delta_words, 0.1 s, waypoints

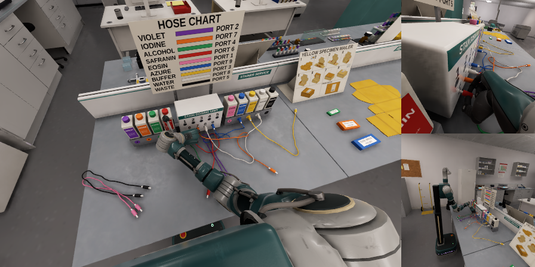R -53 666 440, -3 87 49, 96 -11 25, 0, tips 18 37 106, 18 59 107, 6 45 63, -10 43 56, -22 42 51. Base. Head -15 56. Camera 1512, 0 83 56, 100 0 0

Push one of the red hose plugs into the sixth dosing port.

R left 3 up 5 away 4 cw 3 close 1t505525482i506478483m500500500r500500500l500500500 B500500500 E499500
